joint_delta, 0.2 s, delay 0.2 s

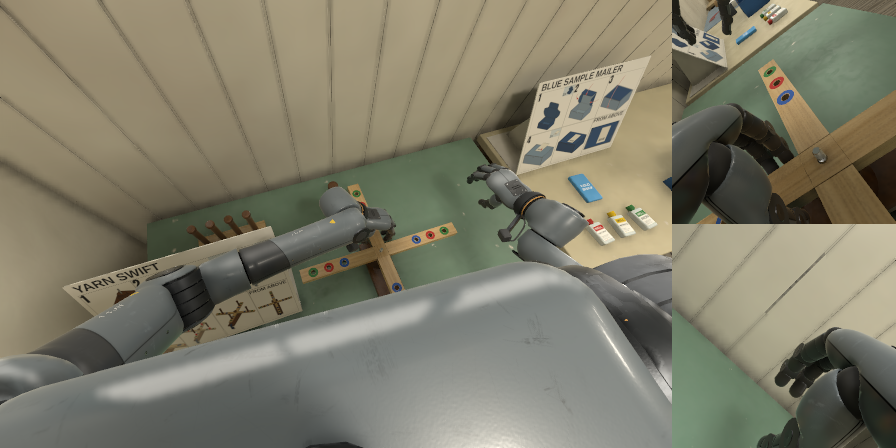R joints -41 51 0 102 -3 4 43, 400 -494 175, 42 -7 -90, 90 12 41, 49, tips 16 14 124, 26 79 125, 6 79 125, -15 79 121. L joints 34 6 -75 78 47 -44 -15, 373 -202 77, -7 -1 -100, -7 100 -1, 44, tips 17 -16 124, 26 -77 125, 6 -77 125, -15 -77 121. Torso joints 858. Base. Head -14 64. Camera 110 -16 791, 42 -11 -90, -25 -97 0

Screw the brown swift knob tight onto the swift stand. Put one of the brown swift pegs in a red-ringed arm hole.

R502498498501499497499501t500500500i500500500r500500500 L519518523591432451562505t500503500i501497500m500497500r499497500 B500500500
